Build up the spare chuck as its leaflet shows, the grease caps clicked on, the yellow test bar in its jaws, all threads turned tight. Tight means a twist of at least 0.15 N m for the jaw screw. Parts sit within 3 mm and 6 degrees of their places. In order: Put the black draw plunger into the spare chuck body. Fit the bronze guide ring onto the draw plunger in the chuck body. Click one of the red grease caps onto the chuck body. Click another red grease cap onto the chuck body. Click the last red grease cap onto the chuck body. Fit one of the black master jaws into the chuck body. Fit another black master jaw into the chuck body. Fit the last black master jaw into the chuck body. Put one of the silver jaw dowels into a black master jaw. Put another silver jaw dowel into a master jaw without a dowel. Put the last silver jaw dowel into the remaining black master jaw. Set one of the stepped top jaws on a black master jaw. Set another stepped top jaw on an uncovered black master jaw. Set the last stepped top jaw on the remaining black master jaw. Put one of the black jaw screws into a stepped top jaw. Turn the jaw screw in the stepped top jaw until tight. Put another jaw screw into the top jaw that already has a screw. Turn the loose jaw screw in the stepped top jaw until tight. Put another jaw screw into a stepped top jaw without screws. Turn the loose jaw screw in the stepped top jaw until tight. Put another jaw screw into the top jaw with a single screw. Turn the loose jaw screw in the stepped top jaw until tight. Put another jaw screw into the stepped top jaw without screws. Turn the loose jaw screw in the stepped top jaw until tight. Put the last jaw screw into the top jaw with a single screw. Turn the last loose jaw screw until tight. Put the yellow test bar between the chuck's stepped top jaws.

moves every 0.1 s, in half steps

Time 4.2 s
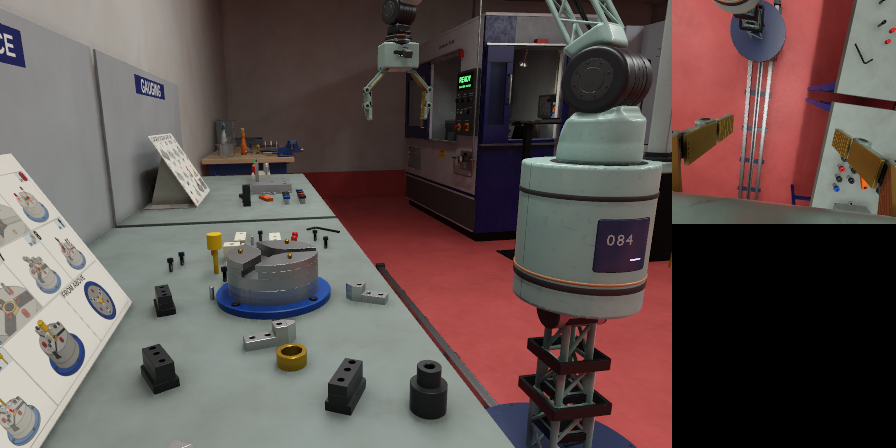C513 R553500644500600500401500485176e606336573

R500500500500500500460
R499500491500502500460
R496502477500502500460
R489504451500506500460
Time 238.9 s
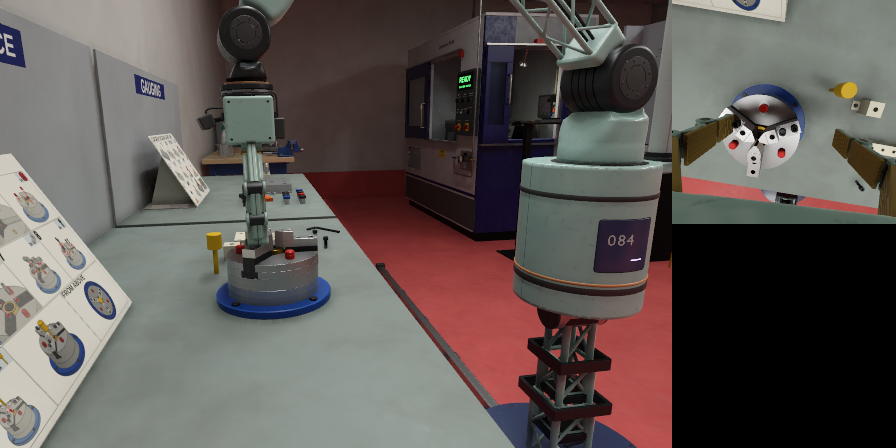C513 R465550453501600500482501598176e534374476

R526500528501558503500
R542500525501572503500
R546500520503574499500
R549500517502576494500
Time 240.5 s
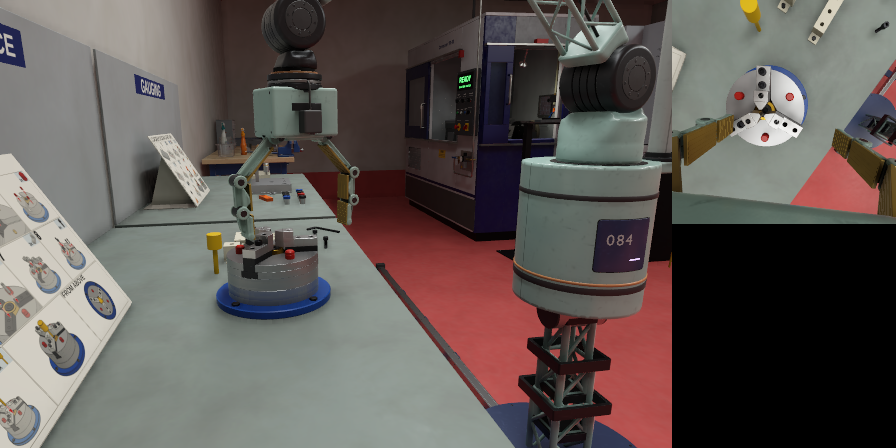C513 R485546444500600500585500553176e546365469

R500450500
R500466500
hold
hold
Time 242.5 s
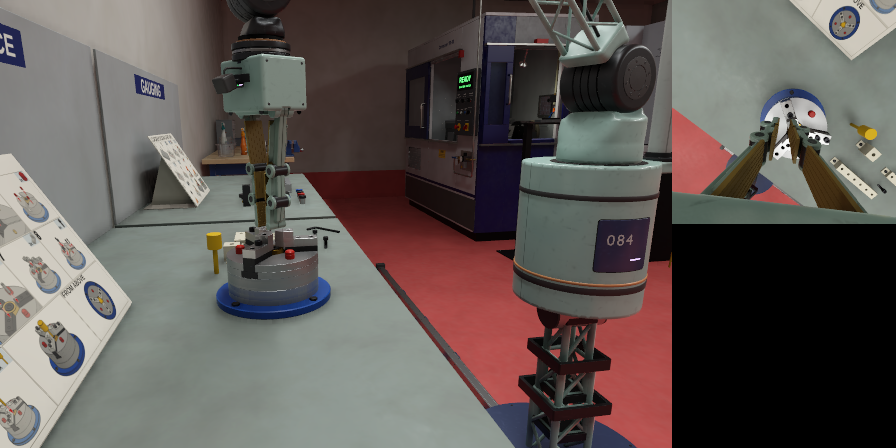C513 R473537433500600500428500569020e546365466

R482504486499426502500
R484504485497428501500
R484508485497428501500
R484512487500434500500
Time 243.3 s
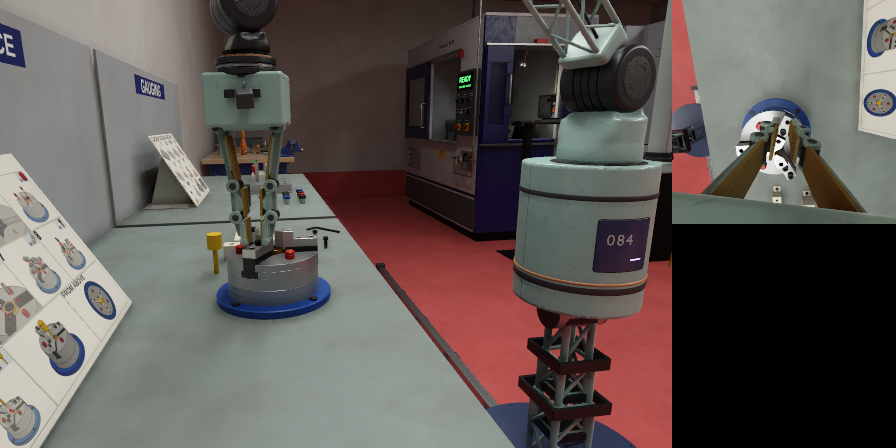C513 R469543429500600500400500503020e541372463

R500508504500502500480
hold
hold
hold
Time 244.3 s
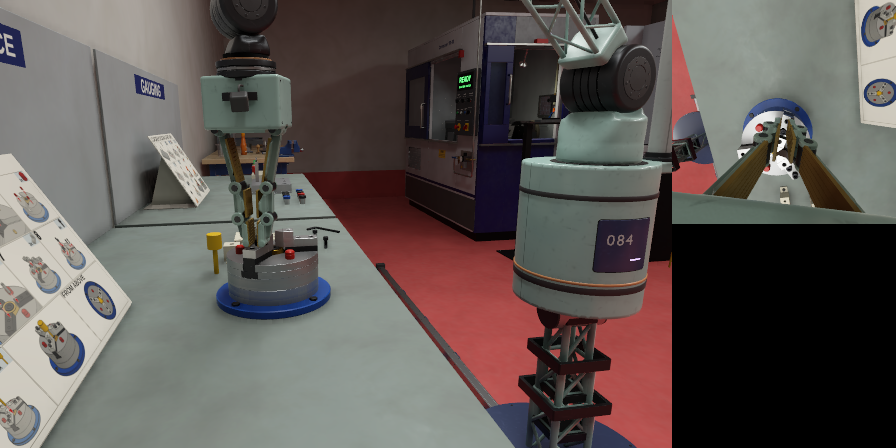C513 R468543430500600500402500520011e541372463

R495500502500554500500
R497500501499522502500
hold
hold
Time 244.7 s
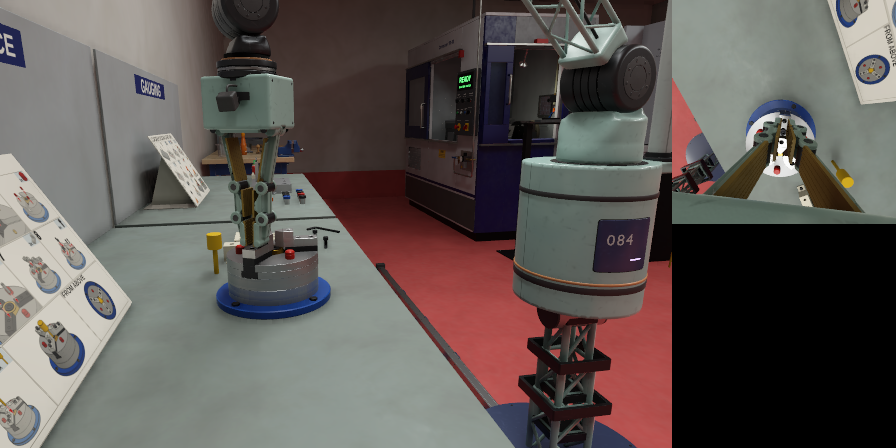C513 R468543430499600499407499536010e541372463

R497500501501536498500
R494500504501566498500
R494500504500556500500
hold
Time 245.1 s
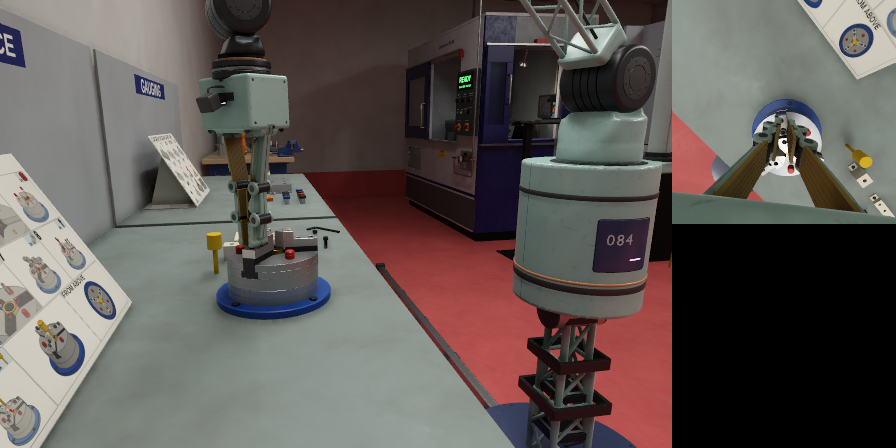C513 R467543431501600500423501564011e540373463

hold
hold
R500500500500500500510
R500500500500500500508
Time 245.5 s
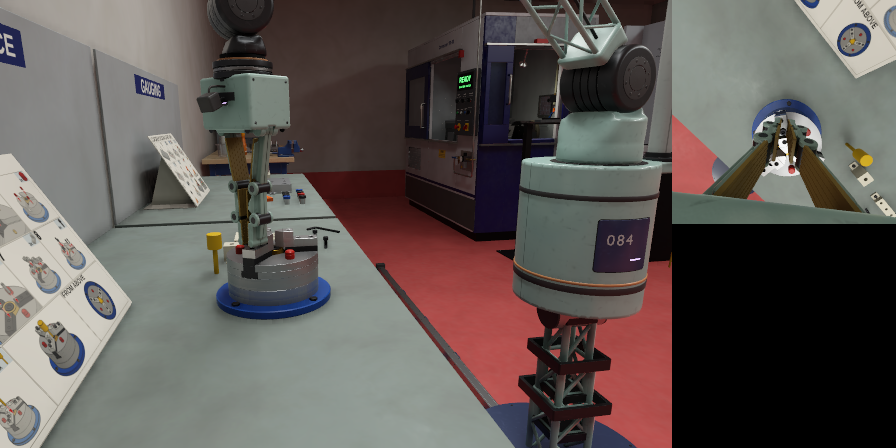C513 R467543431500600500423500564012e540373464

hold
hold
hold
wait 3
R500488500
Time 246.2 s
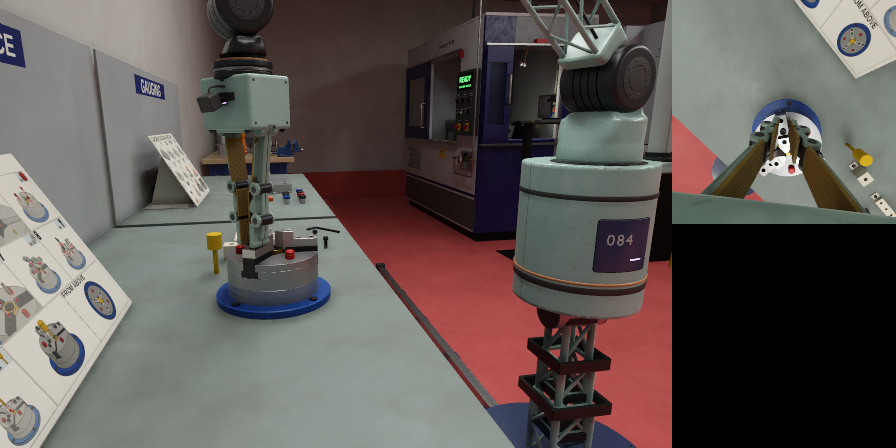C513 R467543431500600500423500564020e540373464

R501474503500500500509
R505464515
R510468534
R517478565
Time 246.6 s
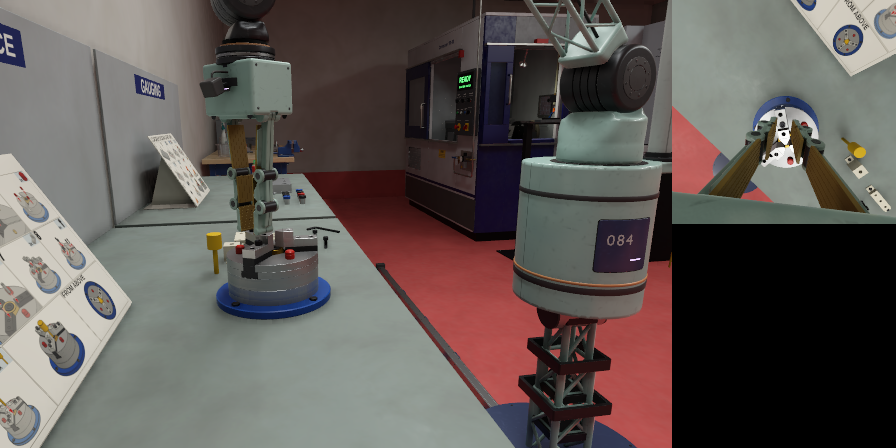C513 R468538434500600500423500564029e543368467

R525484589
R528494604
R531500607
R533506608
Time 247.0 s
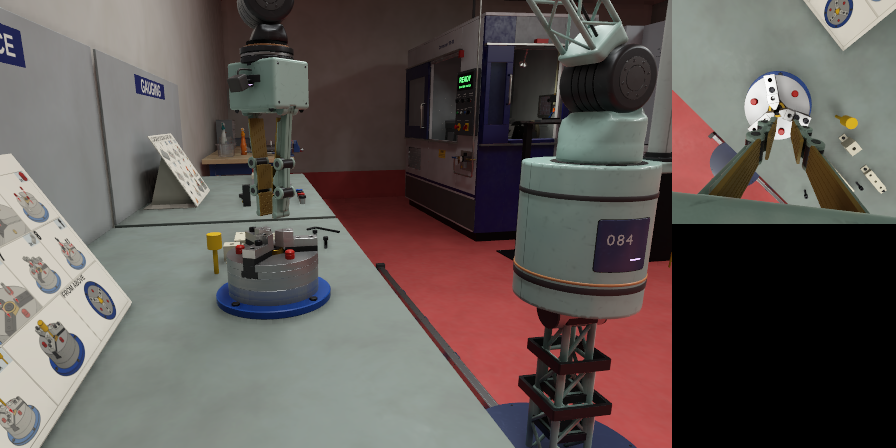C513 R473536454499600499423500564029e546361479

R532510609
R530514609
R530518609
R531520607
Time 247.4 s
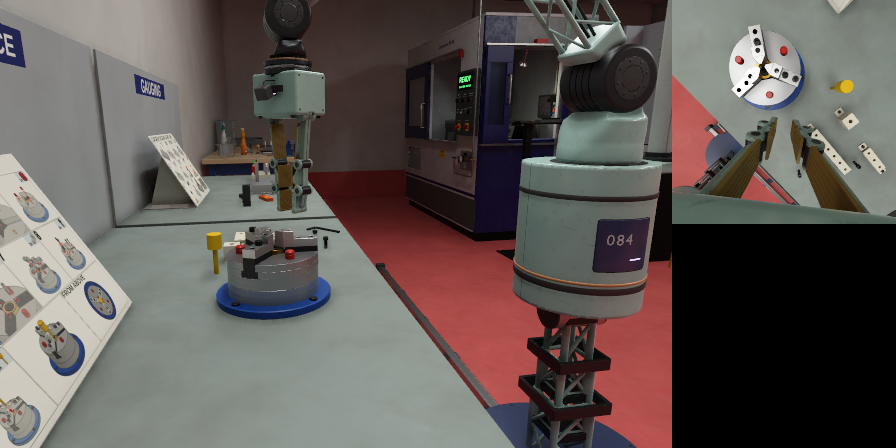C513 R480539477500600498423501564029e547357492

R531522607
R530528604
R530532602
R530540602
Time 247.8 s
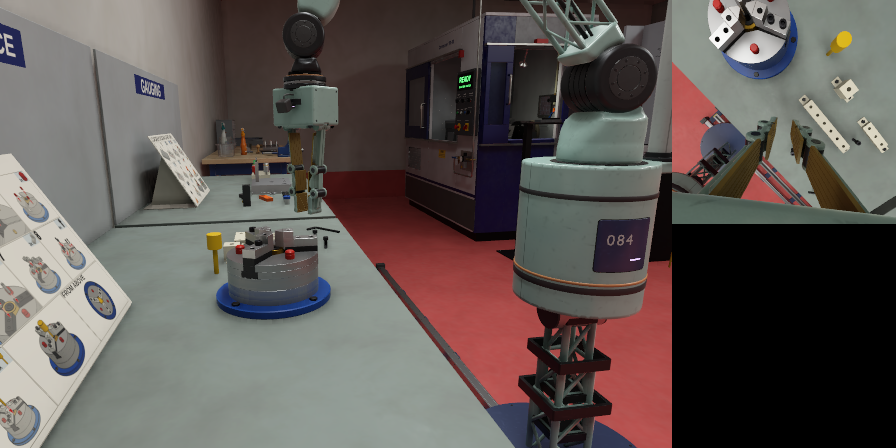C513 R486544499500600498423501564029e545357505

R529544600
R525554588
R519558570
R513552544
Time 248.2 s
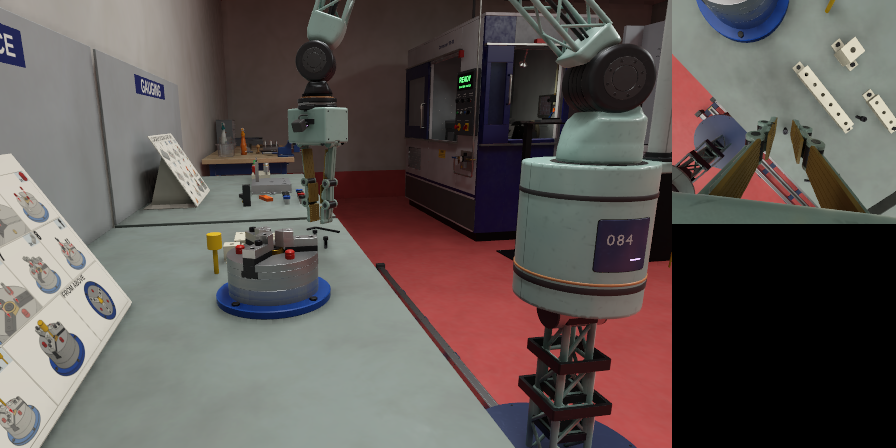C513 R492554517500600498423501564029e540362517

R505538521
R502520505
hold
hold
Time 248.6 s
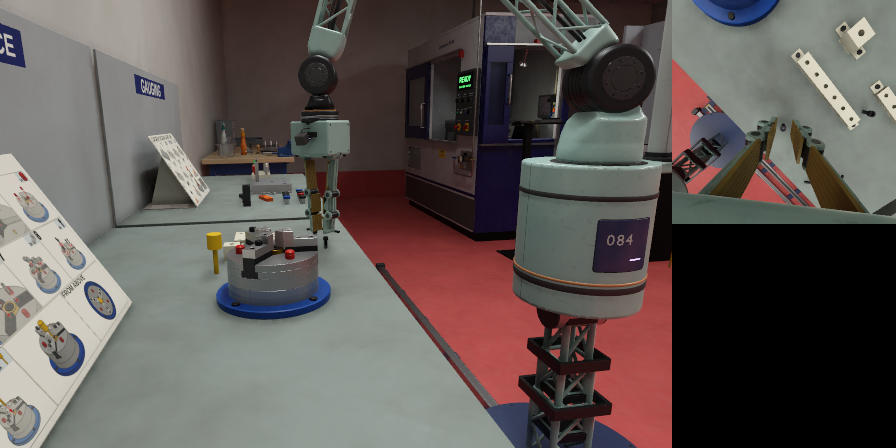C513 R493560520500600499423501564029e536366518

hold
hold
hold
hold
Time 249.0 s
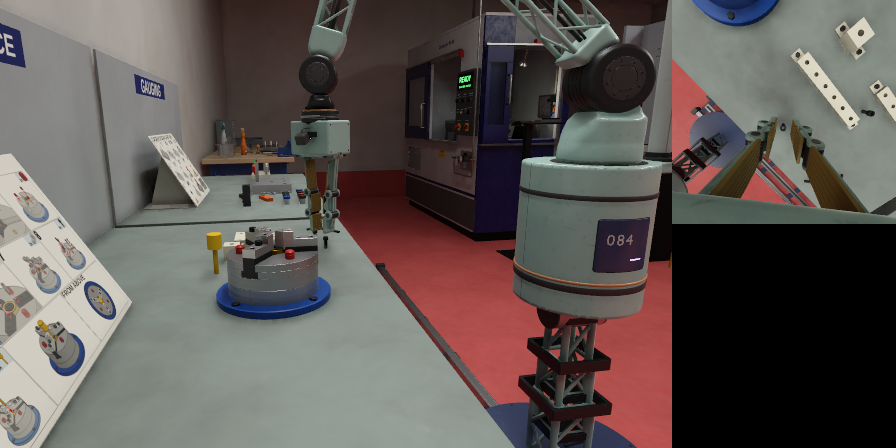C513 R492560520500600500423500564029e536366518

R500510500
R500518500
R498524499
R500522500
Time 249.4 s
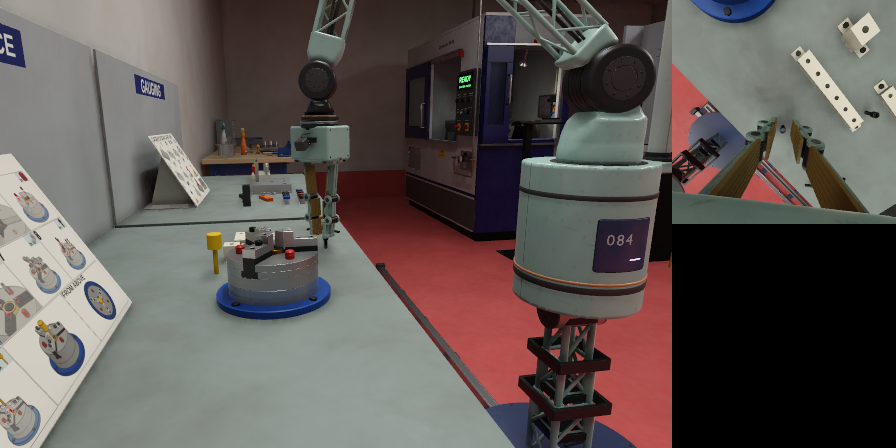C513 R492563520500600500423500564029e534368518

R500516500
R500510500
hold
hold
hold
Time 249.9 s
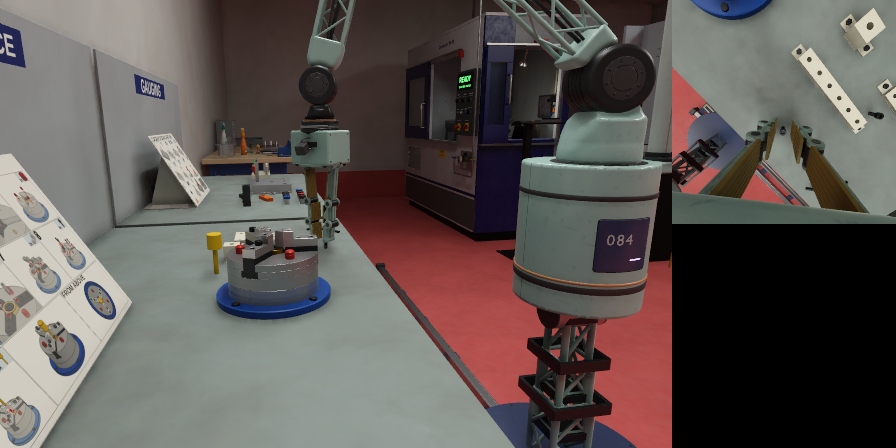C513 R492565520500600500423500564029e532370518

R500500500500500500471
hold
hold
hold
hold
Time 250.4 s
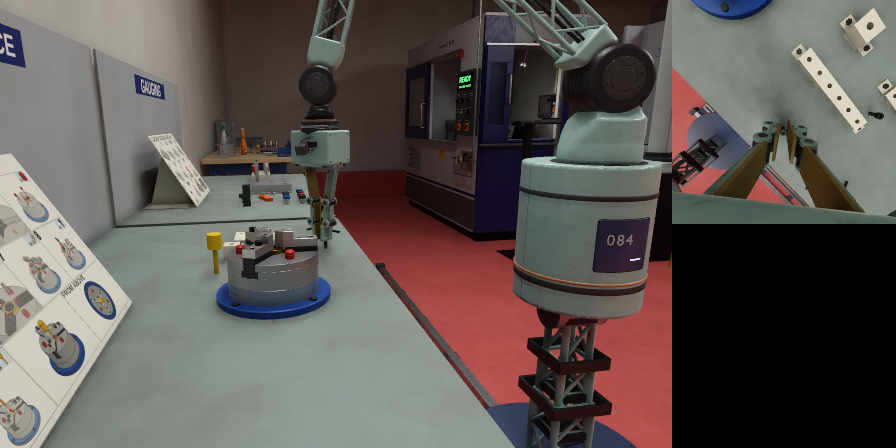C513 R492565520500600500423500564012e532370518

hold
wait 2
R500484500
R500468496
R496442477500492500500
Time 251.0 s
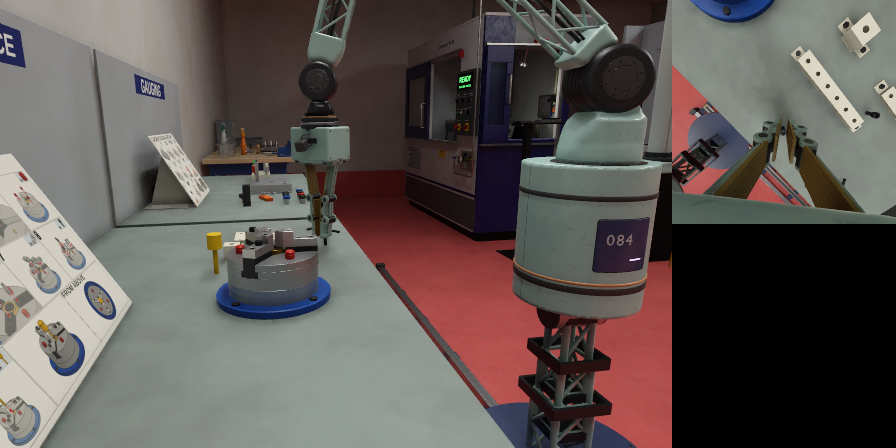C513 R492562519500600500423500564011e535367518

R488428454500484500500
R482424431501476498500
R477432416501470498500
R474444403501466498500
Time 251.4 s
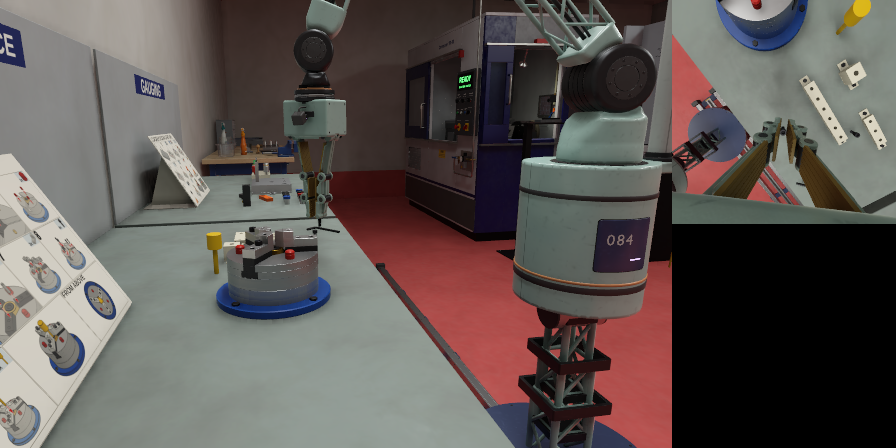C513 R489547507500600501414499551011e544358508

R474450397498464499500
R473458395496462499500
R472464392496462499500
R473468390496462499500
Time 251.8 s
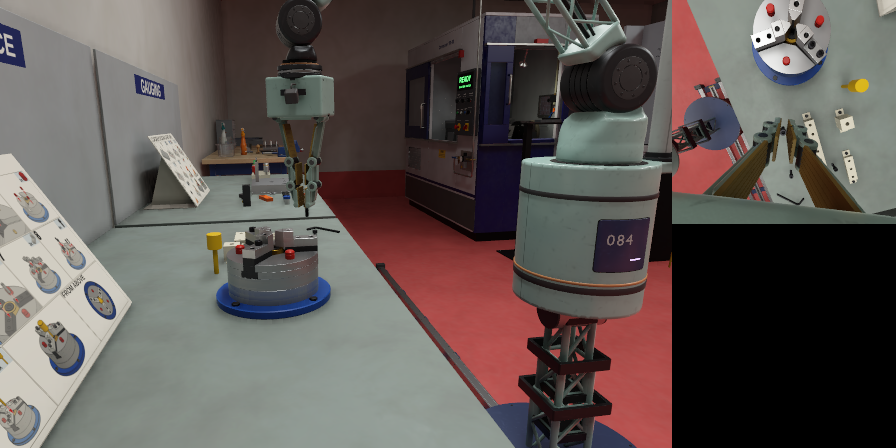C513 R483538485500600502404500527011e549356495

R471472389496462500500
R471476389496460500500
R470478387496460500500
R470484387497460501500
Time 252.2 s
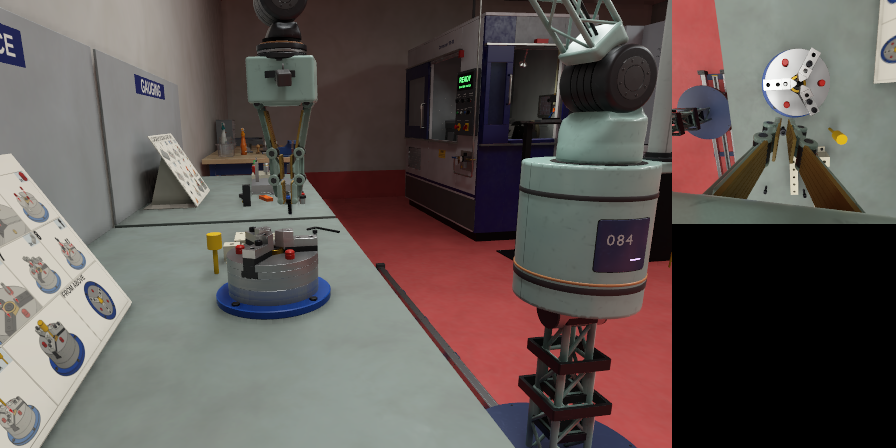C513 R478532462501600501400501499011e550357483

R470488387497460501500
R470496387496460500500
R471500388496460500500
R474512397496464500500
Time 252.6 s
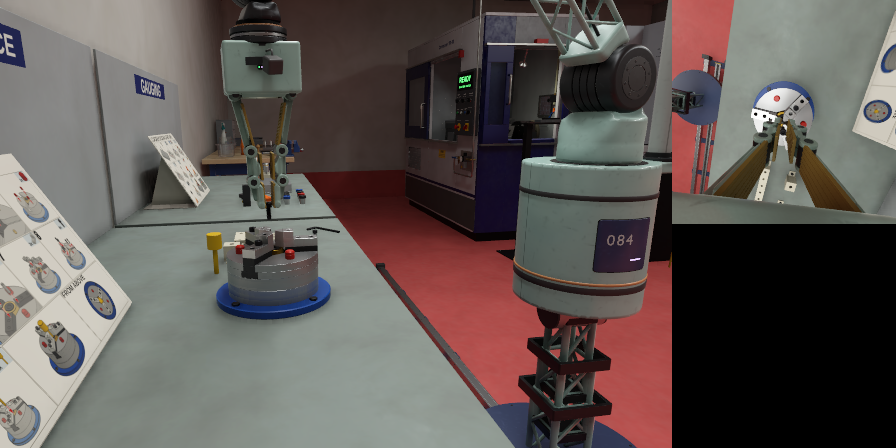C513 R471530439501600502405502470011e548363470

R477522411497468503500
R484530442495480502500
R493530469495490502500
R497518492
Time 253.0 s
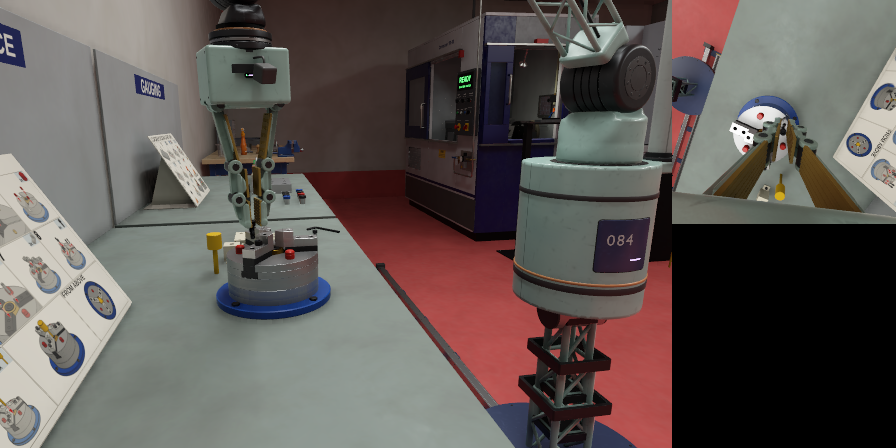C513 R468535425501600501411501455011e545369461

hold
R499500502
hold
hold
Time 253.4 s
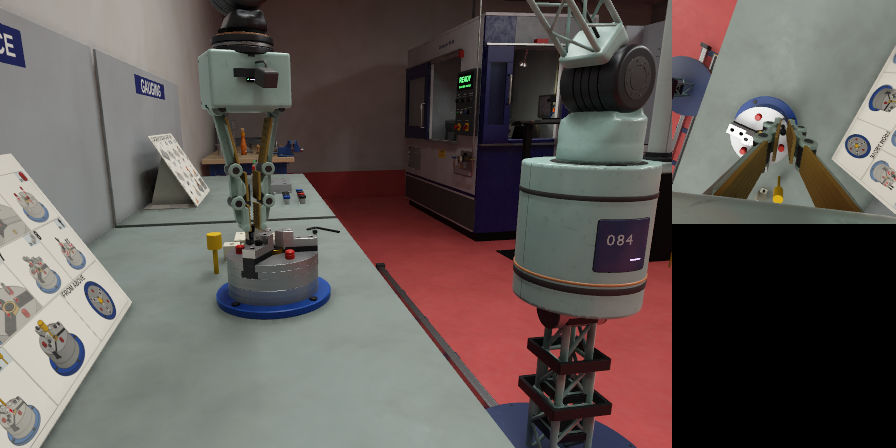C513 R468536425500600500411500455011e544369462

hold
hold
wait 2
R500504500
R500510500
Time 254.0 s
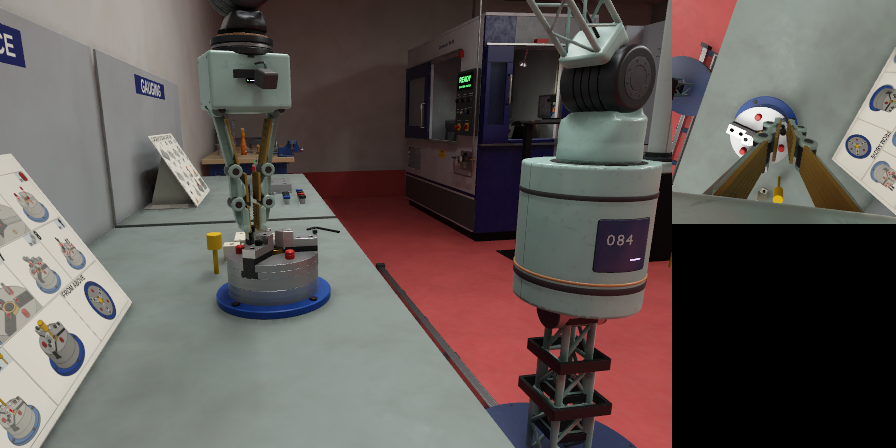C513 R468537425500600500411500455011e544369462

R500512500
R500510500
R500508500
R500508500
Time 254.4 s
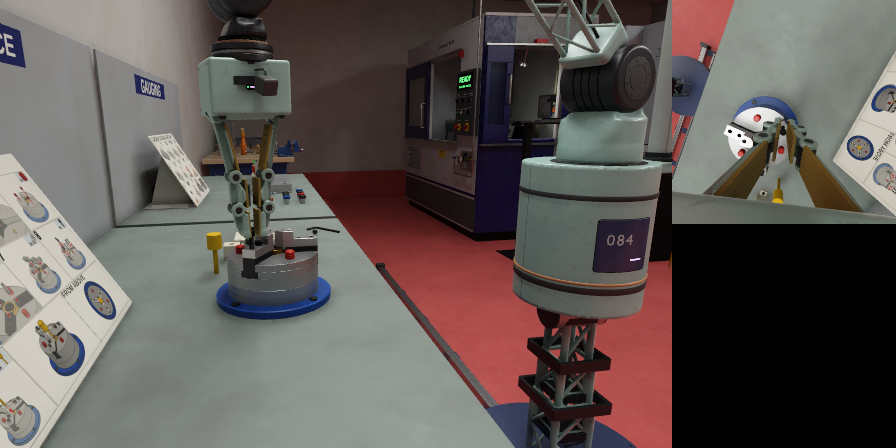C513 R468539425500600500411500455011e543370461

hold
hold
hold
R500508500
R502514501
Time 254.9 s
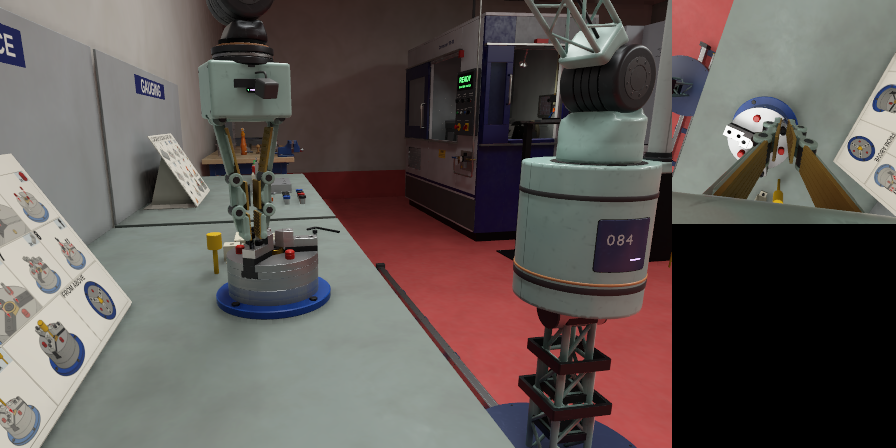C513 R468540425500600500411500455011e543371461

R500516500
R500512500
R500510500
R500508500
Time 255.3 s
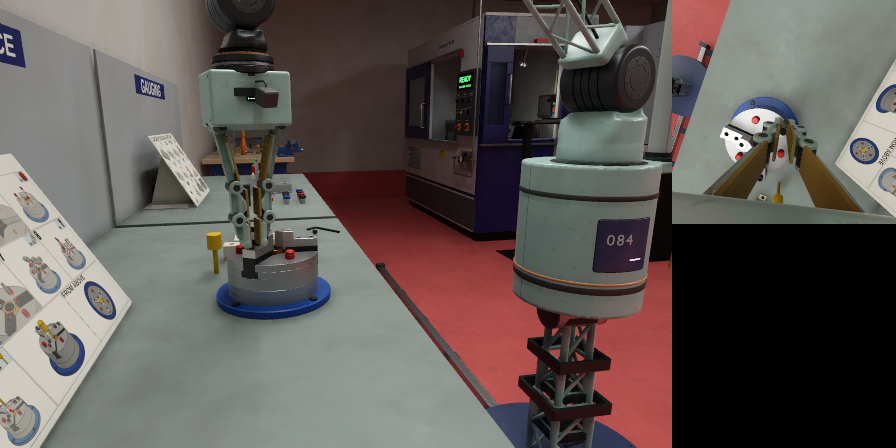C513 R468542425500600500411500455011e542373461

hold
hold
R497502501500534500500
R494502500500568500500
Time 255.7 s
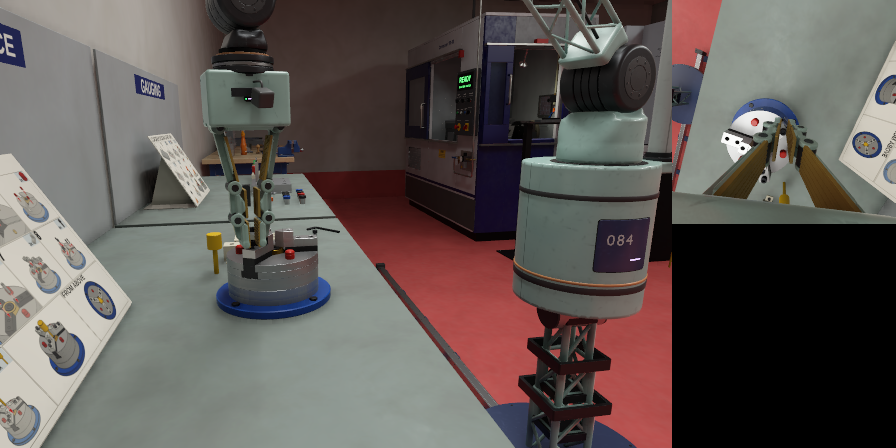C513 R468542425500600500405500470011e542373460

R492502499500586500500
R491500501500586500500
R493500502500576500510
R495500502500544500506
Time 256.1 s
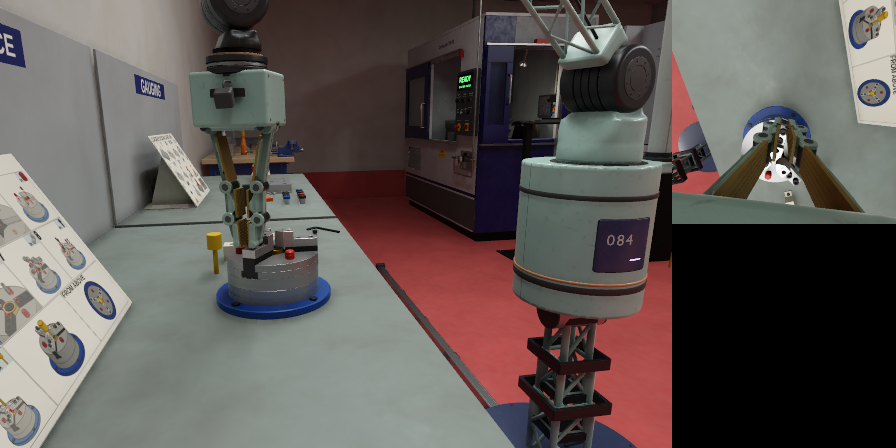C513 R466542425501600500403501525011e540374460

R499500502502516501500
hold
R501498498
R500488500
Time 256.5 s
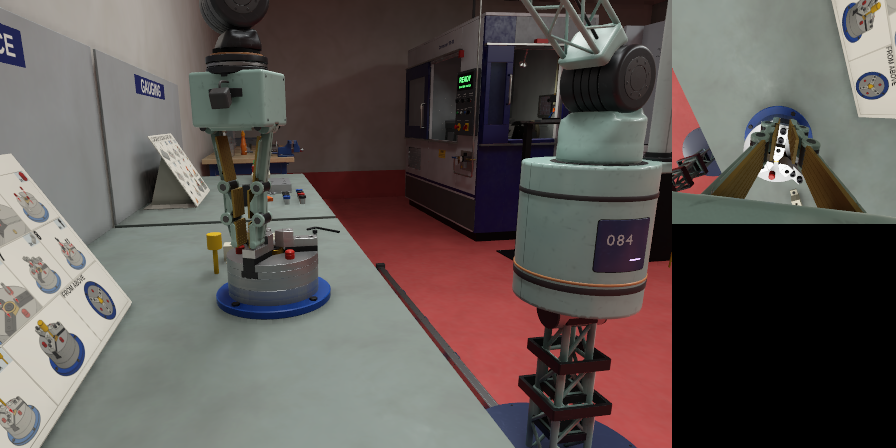C513 R466542425500600500404500528018e541374460

R501480503500504500540
R504476510500522500540
R509480516500542500540
R512486524500558500540
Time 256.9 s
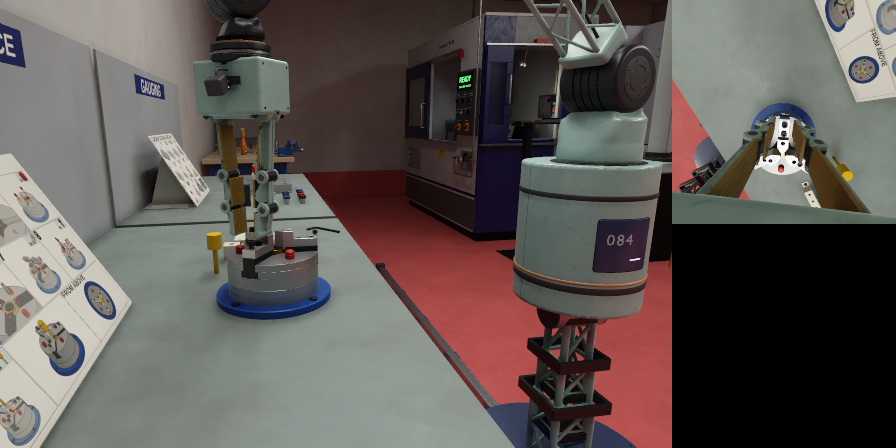C513 R467538428500600500412500547042e543370462

R514490529500568500540
R513494531500572500540
R514496529500572500540
R514498529501572498540
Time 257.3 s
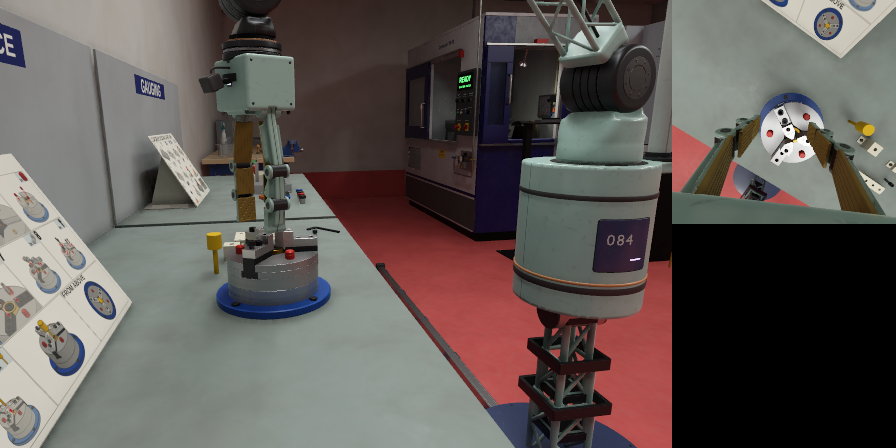C513 R470537434499600500447500585100e545367466

R516500530501570498540
R515502532501570498540
R516504530500570500540
R514506529500572500540
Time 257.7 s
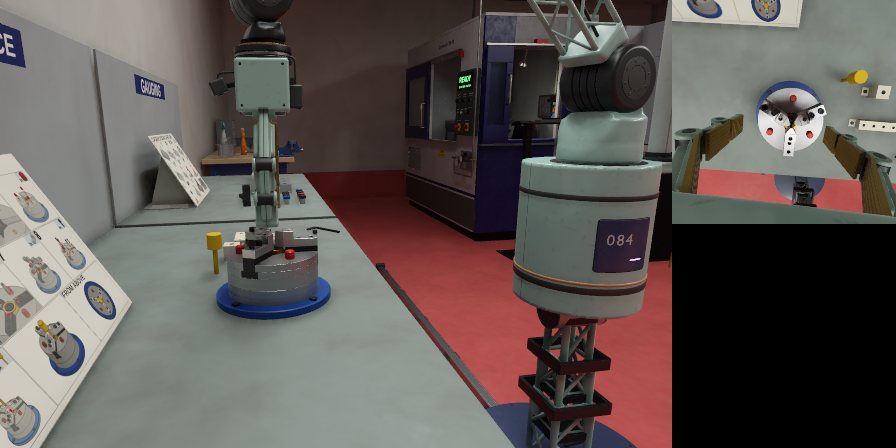C513 R473537440499600499497501600157e546364470

R514508529501568498500
R511514526503558499500
R509524521503544499500
R507540509501524498500
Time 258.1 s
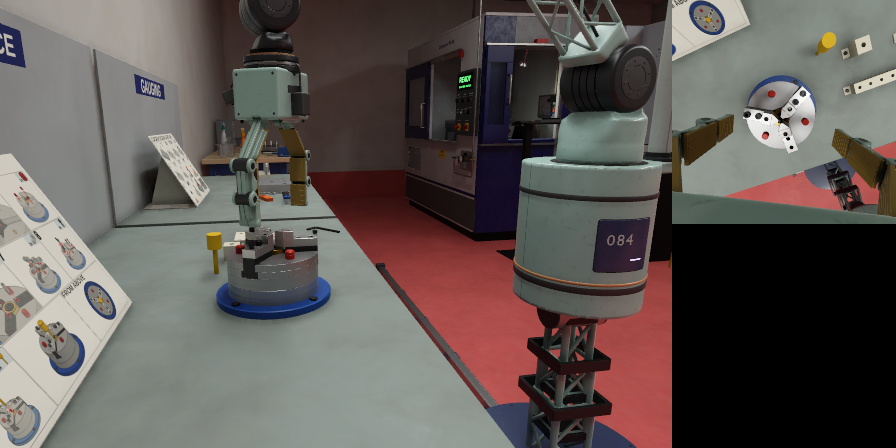C513 R476541445500600500535500593175e545364472

R501550503
R498546499
R501532503
R504516510
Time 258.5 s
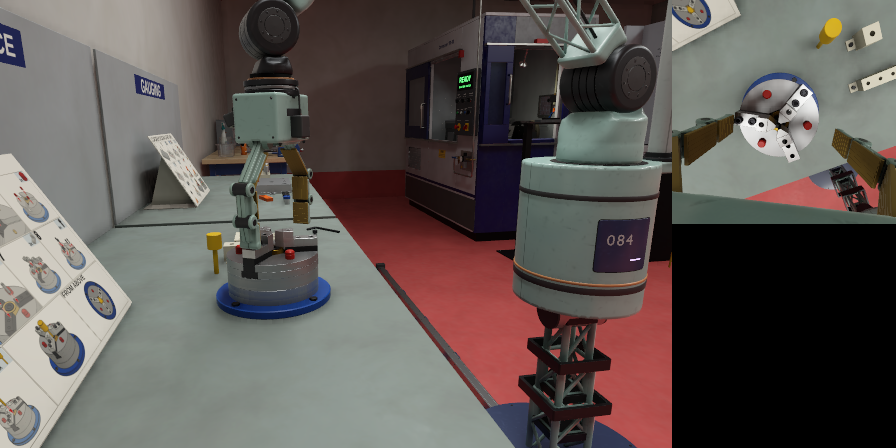C513 R476550446501600500536500593175e540369470

R502506516
R491498516
R482498519
R475498520
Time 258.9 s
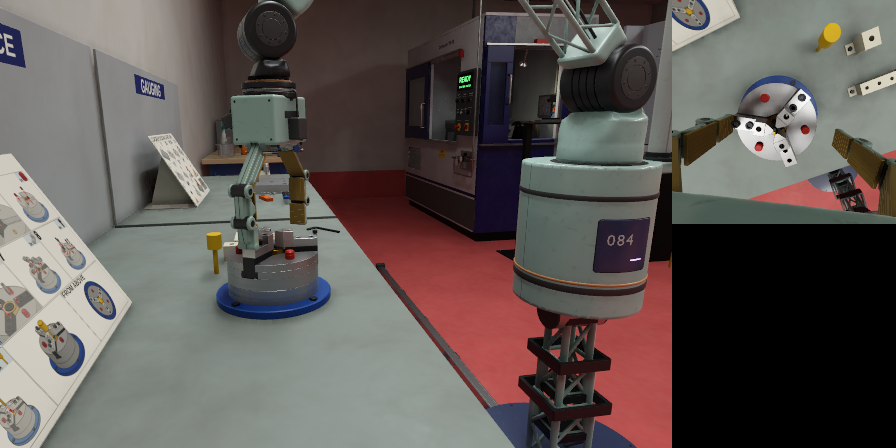C513 R474550447501600500535500594176e539370471

R476498516
R487500506
R505500493
R530500484
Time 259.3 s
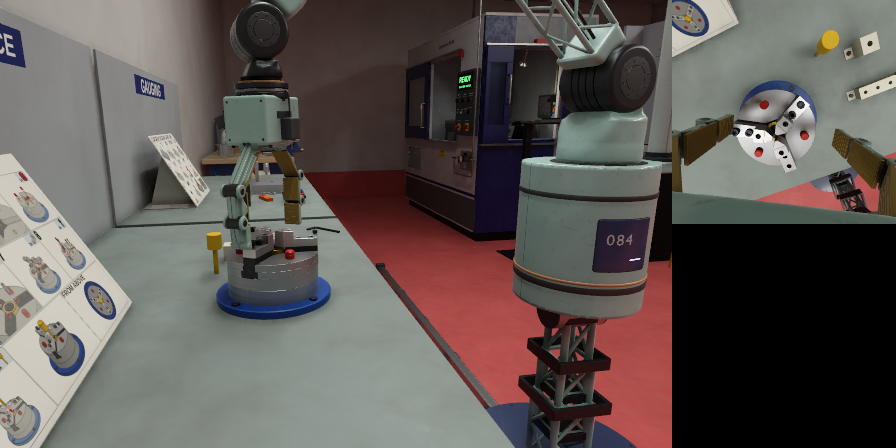C513 R472550447501600500536500593175e538371472

R543498483
R536498497
R511498511
R489502517
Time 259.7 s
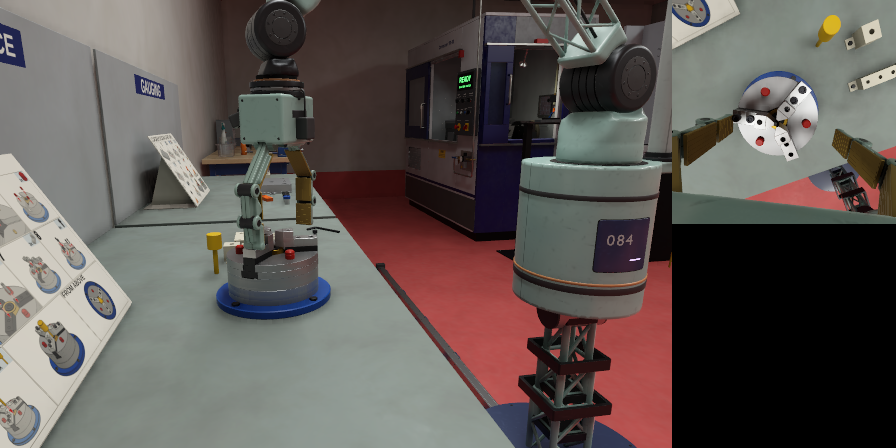C513 R477549446500600500536500593176e541368471

R477502521
R468502522500502500500
R470500522
R483500517
